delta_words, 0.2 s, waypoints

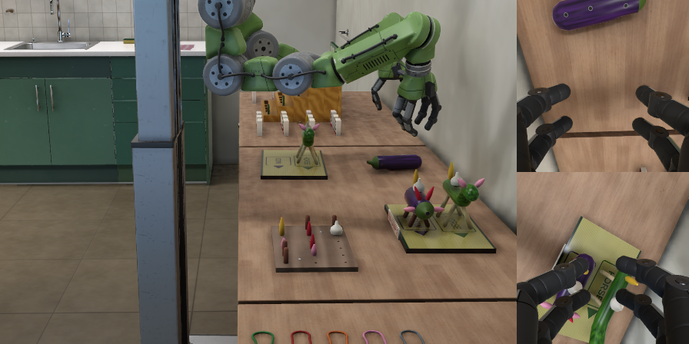R 391 393 1800, 9 94 33, 85 -25 47, 25, tips 18 -21 147, 18 20 147, -18 21 146, -18 -21 147. L 432 454 2384, 2 100 8, -100 1 5, 62, tips 19 39 146, 18 -39 146, -18 -39 147, -18 39 147. Base. Camera 646, 0 27 96, 100 0 0

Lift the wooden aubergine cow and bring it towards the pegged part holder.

R left 1 near 1 tipaway 0 close 1t500499500i500500500m500500500r500500500 L left 1 up 1 near 1 tipaway 0 open 1t500500500i500500500m500500500r500500500 B526512498
